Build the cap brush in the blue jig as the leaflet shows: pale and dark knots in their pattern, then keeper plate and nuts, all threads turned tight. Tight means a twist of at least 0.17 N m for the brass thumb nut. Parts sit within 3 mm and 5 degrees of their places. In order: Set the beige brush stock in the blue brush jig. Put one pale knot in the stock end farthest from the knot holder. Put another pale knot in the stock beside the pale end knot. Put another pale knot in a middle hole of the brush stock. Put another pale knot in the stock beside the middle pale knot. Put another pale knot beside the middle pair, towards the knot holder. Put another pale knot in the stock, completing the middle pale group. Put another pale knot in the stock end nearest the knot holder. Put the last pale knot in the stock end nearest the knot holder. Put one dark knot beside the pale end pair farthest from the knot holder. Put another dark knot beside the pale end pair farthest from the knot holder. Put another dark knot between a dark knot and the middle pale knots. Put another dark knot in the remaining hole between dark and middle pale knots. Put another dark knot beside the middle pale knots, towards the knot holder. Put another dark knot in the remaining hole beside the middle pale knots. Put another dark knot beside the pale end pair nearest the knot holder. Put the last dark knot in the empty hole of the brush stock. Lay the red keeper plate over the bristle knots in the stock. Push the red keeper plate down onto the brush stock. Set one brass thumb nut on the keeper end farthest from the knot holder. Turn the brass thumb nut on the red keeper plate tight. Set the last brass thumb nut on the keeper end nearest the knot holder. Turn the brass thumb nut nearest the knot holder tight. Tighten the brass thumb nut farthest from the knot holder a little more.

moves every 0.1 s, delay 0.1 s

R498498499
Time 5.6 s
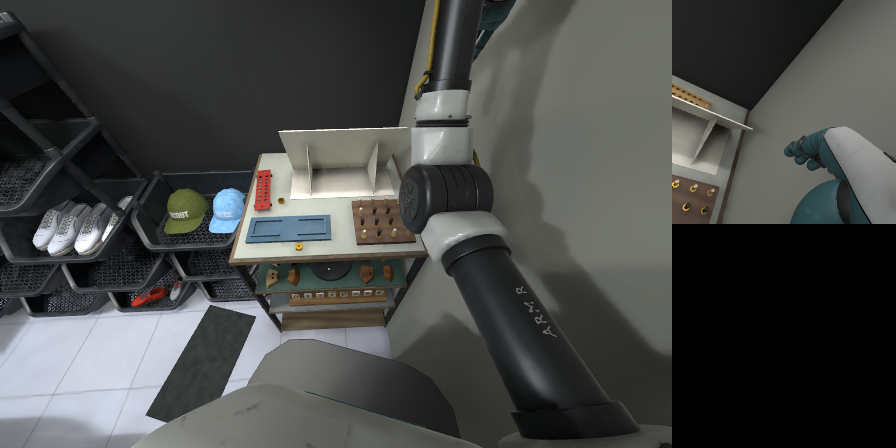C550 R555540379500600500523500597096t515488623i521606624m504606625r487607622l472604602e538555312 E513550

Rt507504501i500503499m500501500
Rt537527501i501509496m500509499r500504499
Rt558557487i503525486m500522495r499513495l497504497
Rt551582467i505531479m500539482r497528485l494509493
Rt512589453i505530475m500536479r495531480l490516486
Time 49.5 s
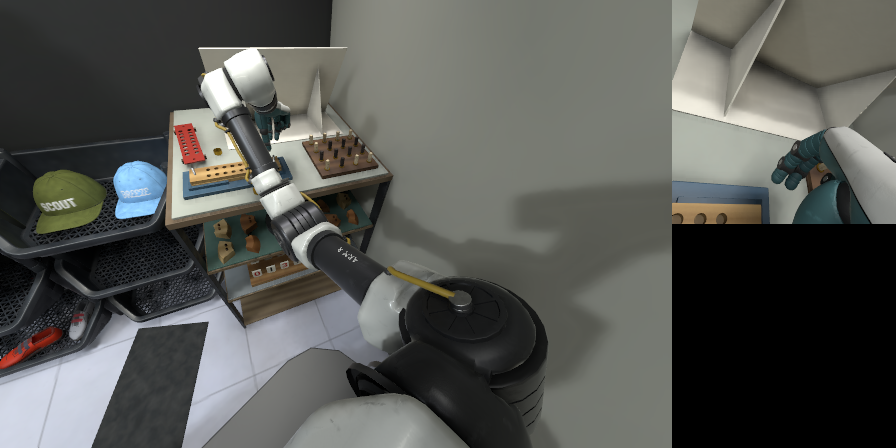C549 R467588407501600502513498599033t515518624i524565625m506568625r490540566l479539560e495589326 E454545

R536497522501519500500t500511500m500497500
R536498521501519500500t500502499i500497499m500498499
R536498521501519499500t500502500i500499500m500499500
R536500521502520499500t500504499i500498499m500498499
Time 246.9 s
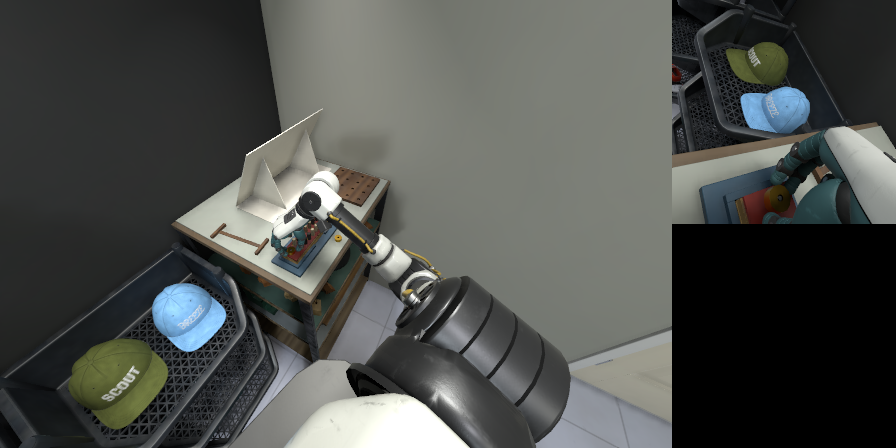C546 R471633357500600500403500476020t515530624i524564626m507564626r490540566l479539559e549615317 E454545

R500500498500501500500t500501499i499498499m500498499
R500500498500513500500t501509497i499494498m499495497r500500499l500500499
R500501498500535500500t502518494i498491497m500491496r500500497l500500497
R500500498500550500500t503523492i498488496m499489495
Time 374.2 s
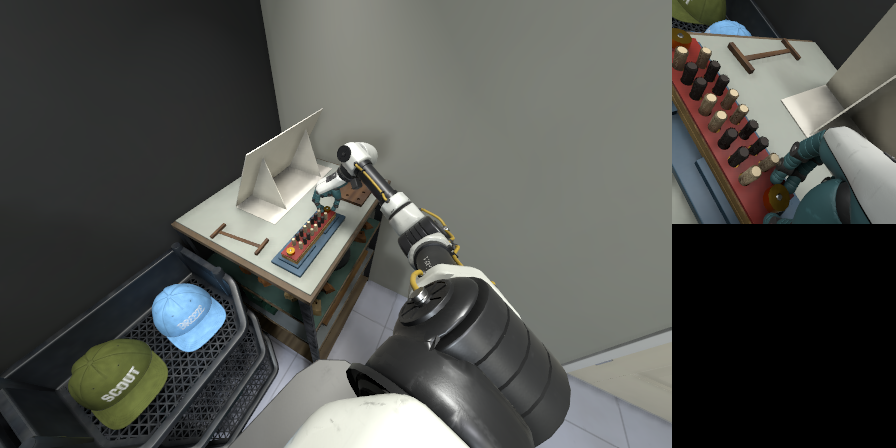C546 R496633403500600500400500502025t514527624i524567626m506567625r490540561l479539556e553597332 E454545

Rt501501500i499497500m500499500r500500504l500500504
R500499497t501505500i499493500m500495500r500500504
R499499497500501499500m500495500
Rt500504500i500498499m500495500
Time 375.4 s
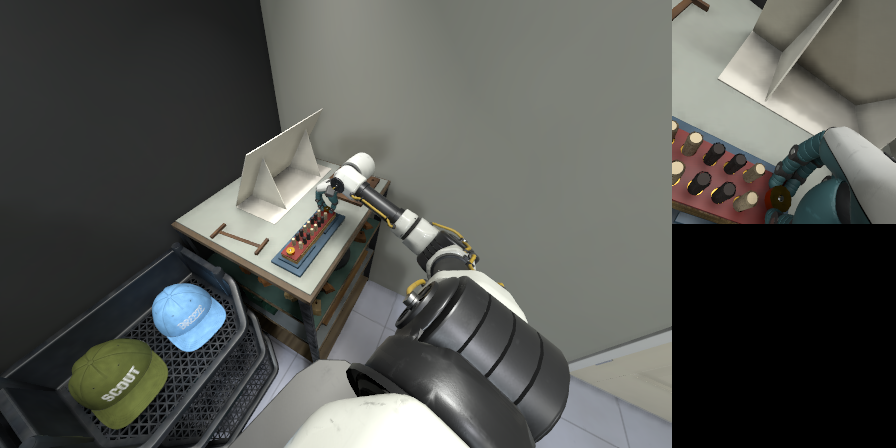C546 R496633403500600500433500574016t514531624i524561625m506563625r491541561l479540555e562603323 E454545

R500499497501548500500
R499499497501531500500r500501497l500501498
hold
hold
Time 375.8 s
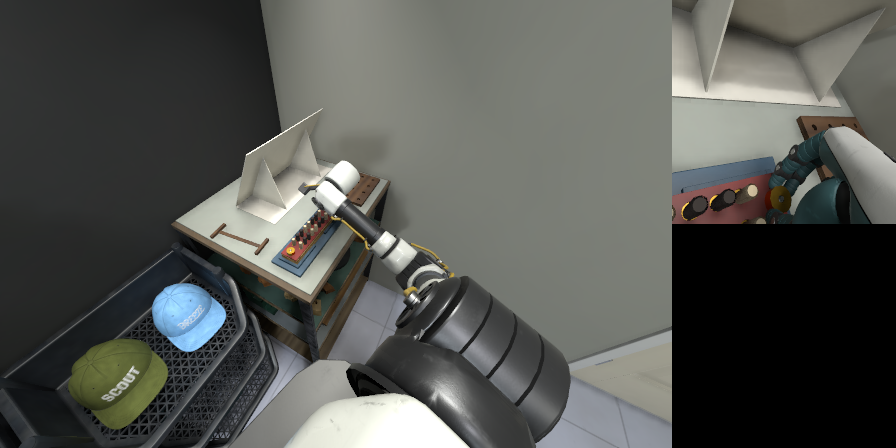C546 R496633403500600501472499596016t514531624i524561625m507563625r490541558l479541553e552612319 E454545

Rm499489495r500501498l500501498
Rt504518494i498490497m499491496
R500499498500497500500t502508498i499496499m500496499r500500499l500500499
R500499498500492500500t500499500i500501500m500501500r500499501l500499501
R500499499500476500500t500497500i500503500m501503500
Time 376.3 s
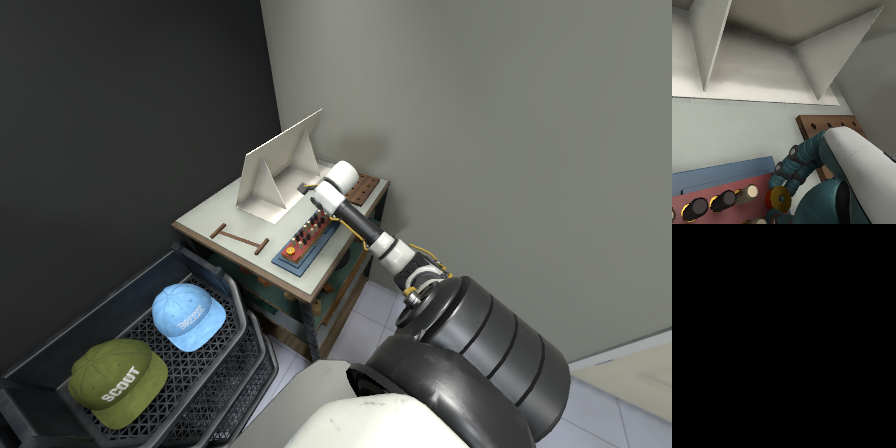C546 R496633403500600501470499595017t514531624i524561626m506563625r490542556l478542551e552612319 E454545

R500499499499459500500t500496500i500504500m500504500r500500501
R502499499500451500500
R502499499500451500500i500502500m500501500
R501499499500453500500i500502500r500500502l501499504
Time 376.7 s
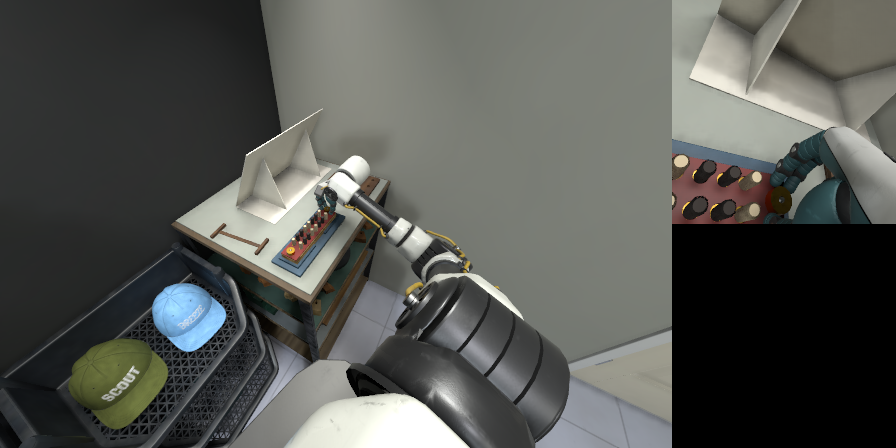C546 R496634403501600500425500567025t514527624i524566626m507567625r491541558l478541552e563600325 E454545

R500498499500454500500t501500500r499501504l500499503
R500498498500454500500r500499506
R499498497500466501500r500500504l500500502
R499498497500482501500r500500502
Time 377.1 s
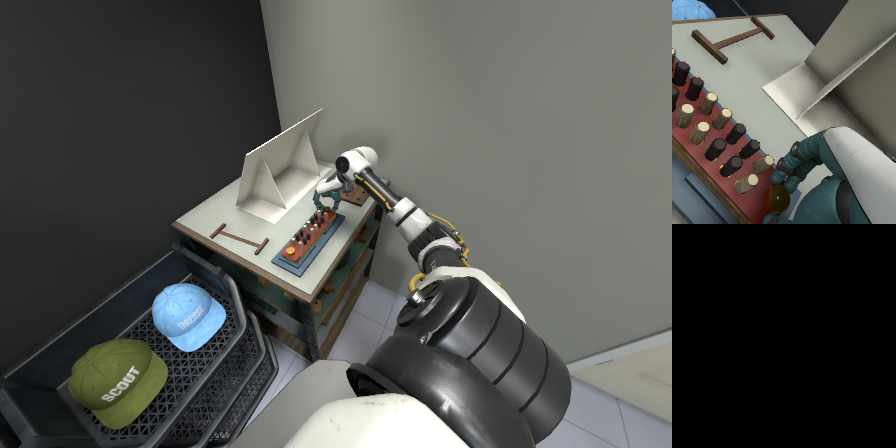C546 R496634404501600500402501518026t515526624i524567626m507567625r490541561l478540555e556597330 E454545

R501499497r500500502
Rl500500502
hold
Rt500504500i499493500m500495500r500499502l501499503
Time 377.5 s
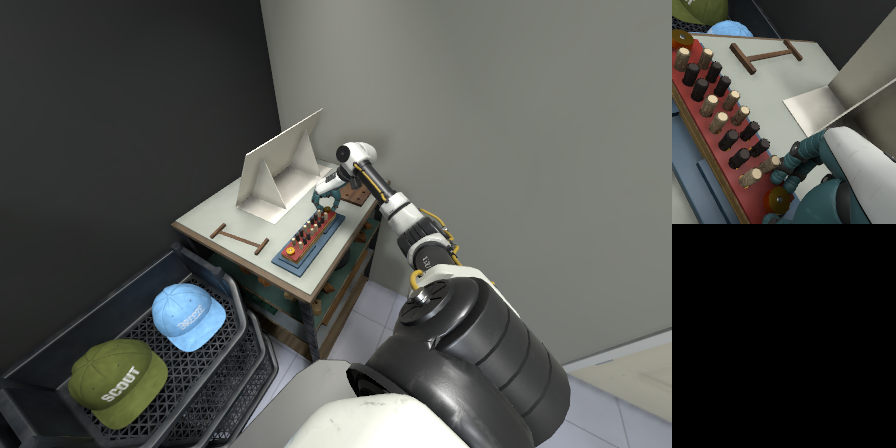C546 R496633403500600500400500502026t515526624i524567626m507567625r490541565l478539557e552597332 E454545

R501500498
R501500497500501500500t500504500i500493499m500495500
Rt500499500i500498499m500495500
R502500497500506500500t500502500i500496499m500499500
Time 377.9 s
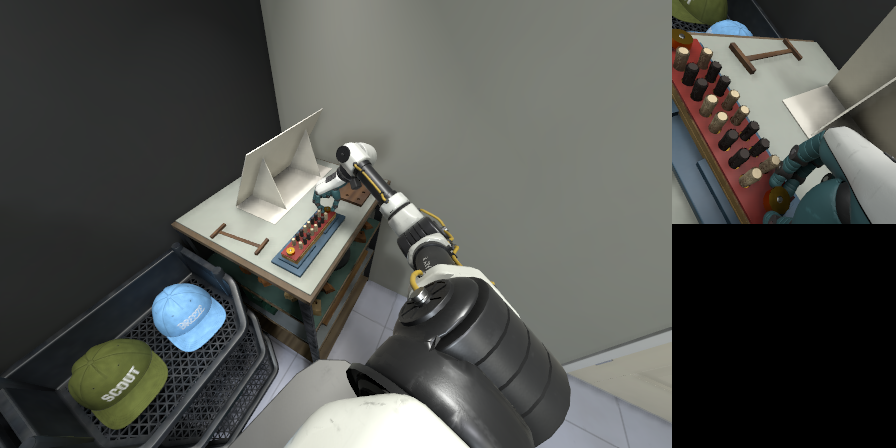C546 R496633403500600500400500503019t515529624i524563626m507563626r490540567l479539560e553597332 E454545

R502500498501522500500t501511497i499492498m499495498r500501498l500501498
R502500498501538499500t502520494i498489497m499492496r500500497l500500497
R502499497501545500500t503523492i497487496m499490495l501500497
R501499497500546501500t504521493r500500497l501500497
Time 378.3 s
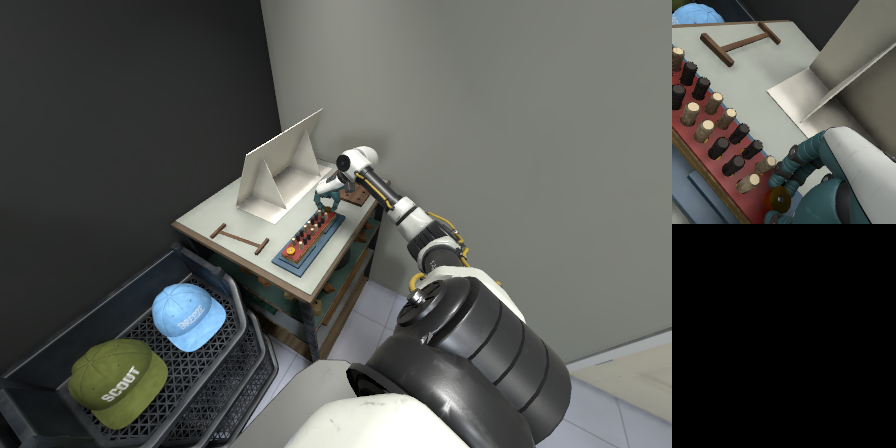C546 R496634403501600500407501536016t513531624i524562626m506562625r490540564l479539558e562598327 E454545

R500499497500548501500t505521493i497485495m500489495r500500497
R500499497501552500500l500500497
R500499497501553500500r500500497l500500498
R500498497501538500500
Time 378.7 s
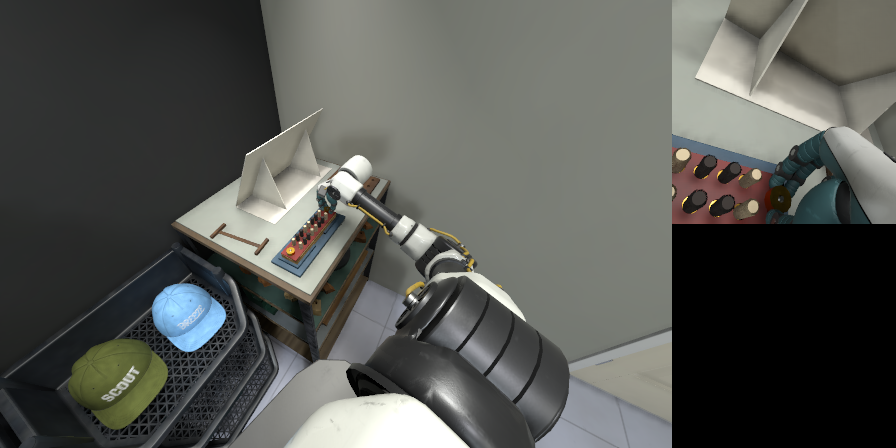C546 R496634403500600500449500586016t514531624i524562626m507561625r491540561l479539555e557609320 E454545

R500498497500518499500t505521493r499500497l500501498
hold
hold
R500499498500500500500r500501498l500501499
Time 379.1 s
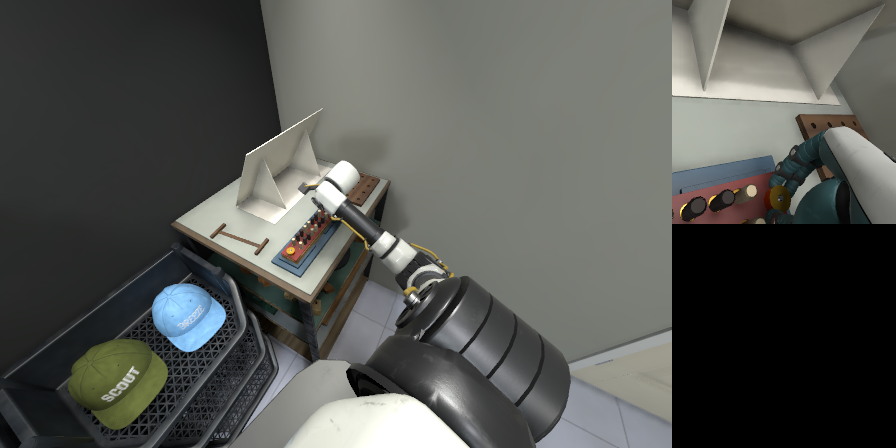C546 R496634403500600500471500596016t514531624i524562626m507562625r490540558l479540553e552612319 E454545

hold
hold
Rm499489495r500502499l500501499
R500499498
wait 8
R500499498500496500500t503513496i499491497m499493497
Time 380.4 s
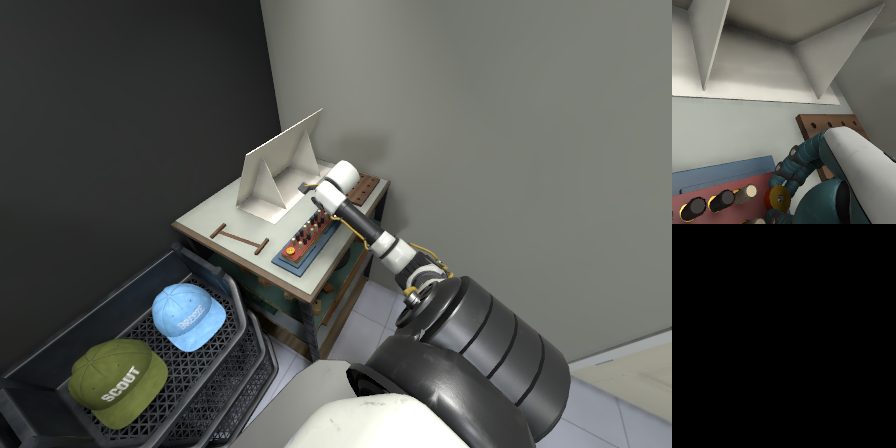C546 R496634403500600500471500596016t514531624i524562626m507561625r490542556l478542551e552612319 E454545

R500499497500489500500t501502500i500498500m500499500
R500499497500473499500t500498500i500502500m500502500
R500499497500458499500t499496500i499504500m501504500
R501499498500451500500t499496499i499504499m500504499
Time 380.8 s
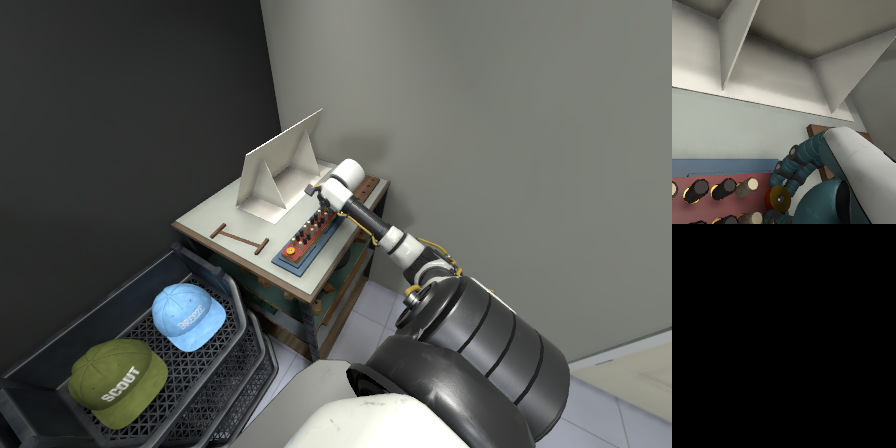C546 R496634403501600500442501582021t515529624i524565626m506564625r490542556l478542551e560606322 E454545

R501499498500451501500t500498500
R500499499500453501500
R500498499500454500500i500502500m500501500
R500498498500456500500i500501500r500500503l500500502
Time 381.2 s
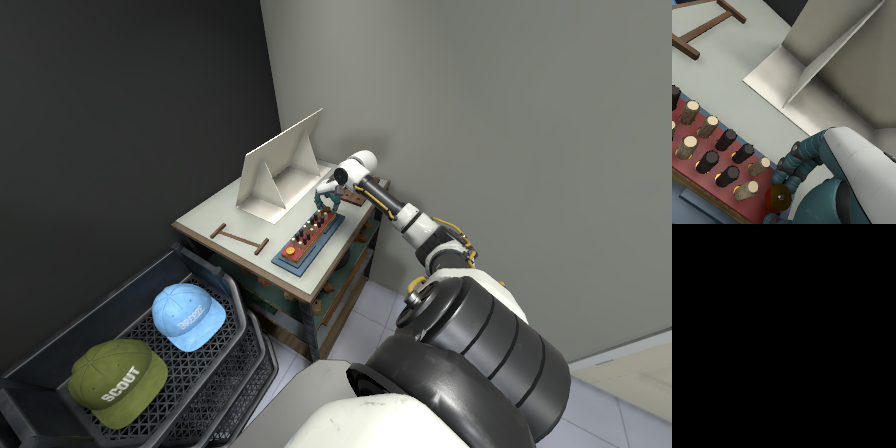C546 R496634403501600500405501530026t514527624i524568626m506566625r490542556l478542551e560598329 E454545

R499498497500469501500r500499504l500499503
R499499497500486501500i500499500r500497505l501498506
R501499497r500499506l500499503
hold
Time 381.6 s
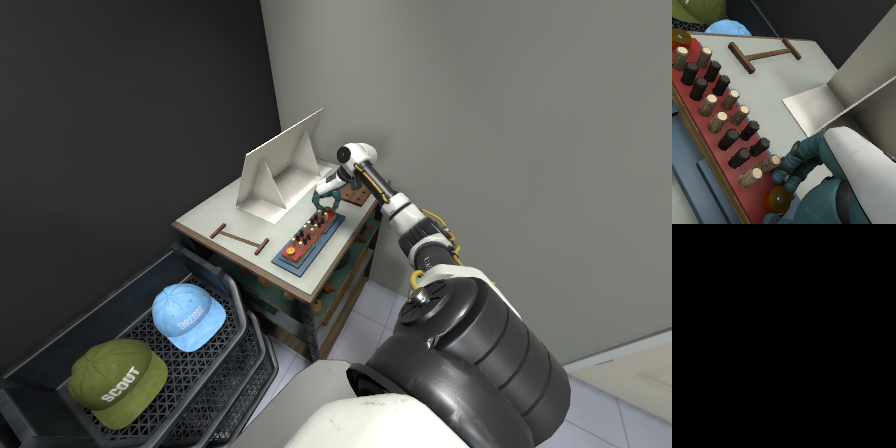C546 R496634403500600500400500503026t514527624i524568626m506567625r490540562l478540556e553597332 E454545

Rr500501503l500500502
Rr500500502
Rt501504500i500494499m500496500l501499504
Ri500494499
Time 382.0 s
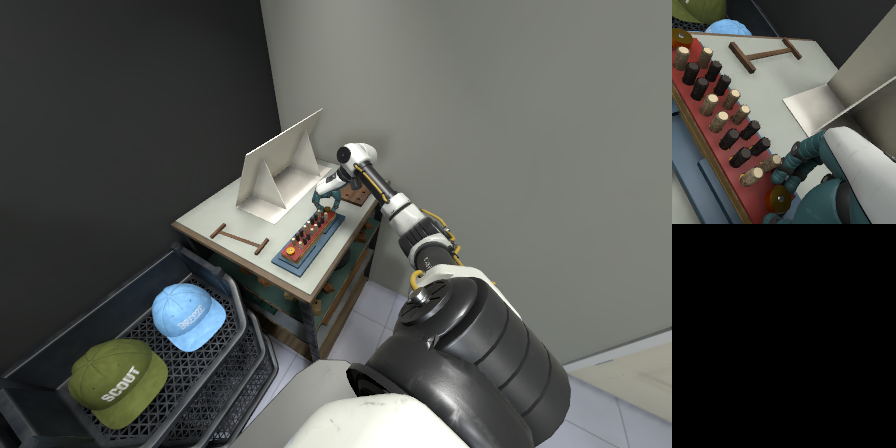C546 R496634403500600500400500503024t515528624i524566625m506566625r490540565l478540558e553597332 E454545

Rt500504500i500495500m500496500r500500501
R501498498t500499500i500501500m500501500
R501499499500503500500t501508498i499497499m500497499r500500499l500500499
R501499499500517500500t502516495i499493498m500493497r500500497l500500497
R501499498500533499500t502522493i498489497m499490496l501500497
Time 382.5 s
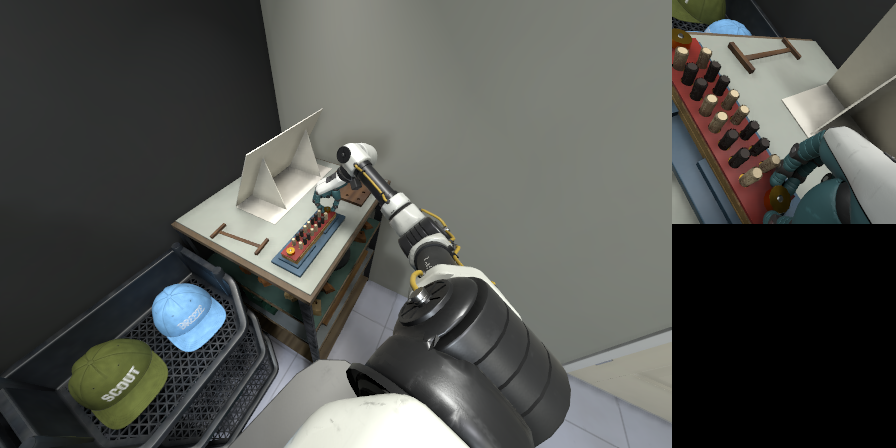C546 R496634403500600500400500506019t515530624i524564625m506564625r490540565l479539559e555597331 E454545

R501499497501544500500t502520493r500500497
R501499497501546500500t502520493i498488496m499490496r500500497l501501497
R500499497501546501500i498487496
R499499498500549501500r500500497
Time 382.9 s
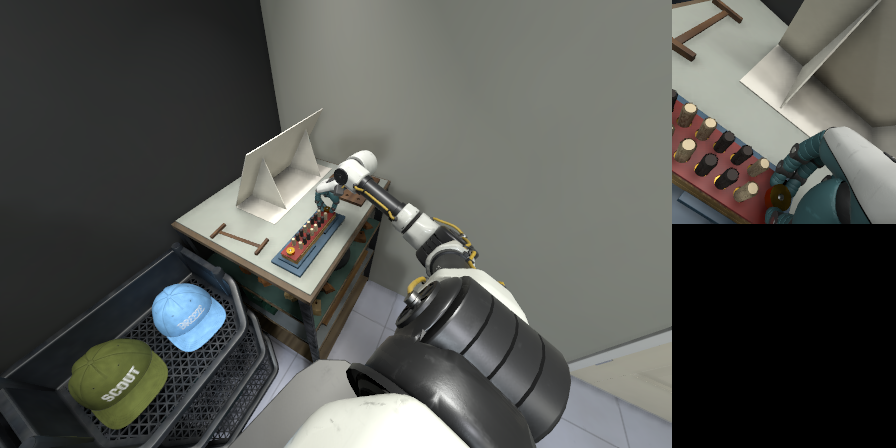C546 R496634403501600500415500553016t515533624i524564625m505563624r490540562l479539556e563599326 E454545

R499499498500553500500i498488496r500500497l500500498
R499498498500543500500
R499498498501524500500r500501497l500500498
hold
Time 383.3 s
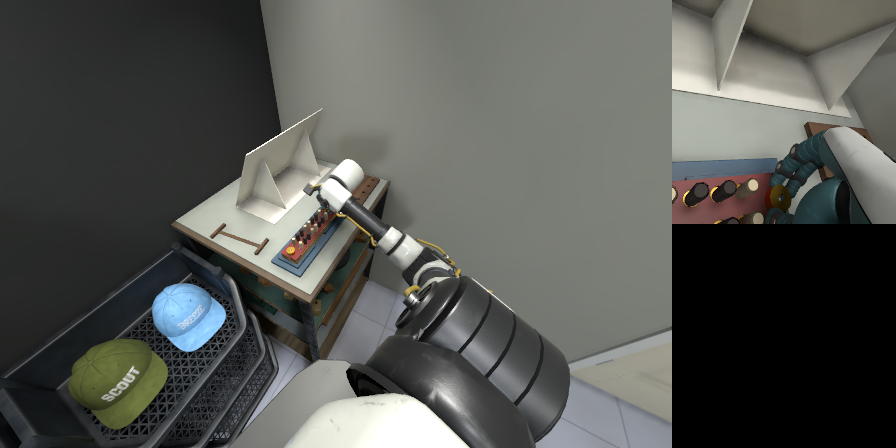C546 R496633403500600500468500595015t514532624i524563625m505562624r491540559l479540553e553612319 E454545

R501499498500501499500t504517495i498490497m501493498l500501498
Rr499501499
Rm500493497
R500499498500499500500t502512497i499493498m500495498
